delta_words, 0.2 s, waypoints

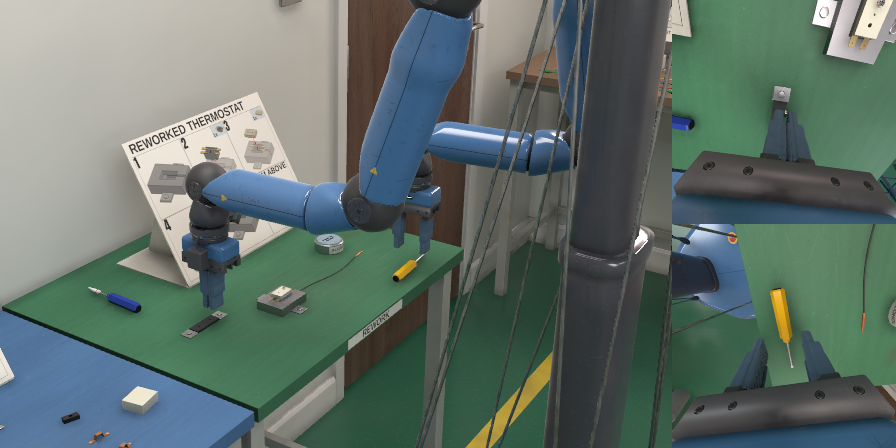R 155 856 1835, 0 100 0, -87 0 50, 46. L -215 869 1621, 0 100 0, 83 0 -55, 5. Base. Camera 916, 0 41 91, 100 -1 0

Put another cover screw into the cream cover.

R right 0 L right 38 up 9 away 18 tipaway 0 close 5 B500500500
